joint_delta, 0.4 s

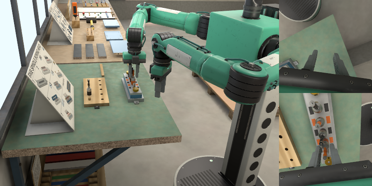R joints 96 62 -100 123 -91 85 -16, 475 -286 106, 0 0 -100, -97 24 0, 23. L joints 94 25 -88 109 94 -93 -145, 502 36 167, 0 0 -100, 76 65 1, 42. Torso joints 623. Base. Camera 1015 911 675, -39 -80 -46, -91 42 4

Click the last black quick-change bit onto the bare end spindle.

R512500511499517516498500 B500500500
